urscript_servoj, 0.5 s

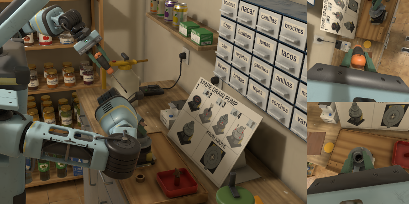R joints 83 24 -84 111 -137 75 63, 483 0 167, 58 28 -76, 43 -90 0, 29. L joints 134 76 -105 128 -85 65 141, 411 280 346, 54 -33 -77, -83 -5 -56, 32. Torso joints 518. Base. Camera 79 -1225 877, 32 85 -42, 94 -33 3
servoj([1.4507, 0.4217, -1.4623, 1.9424, -2.3948, 1.3172, 1.1060]) # right
rq_move(188) # right
servoj([2.3370, 1.3309, -1.8265, 2.2342, -1.4847, 1.1324, 2.4657]) # left
rq_move(180) # left
set_torso([0.518])
set_base([0.000, 0.000, 0.0000])

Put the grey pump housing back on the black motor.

servoj([1.4299, 0.4215, -1.4732, 1.9356, -2.4200, 1.3035, 1.1091]) # right
rq_move(254) # right
rq_move(255) # left
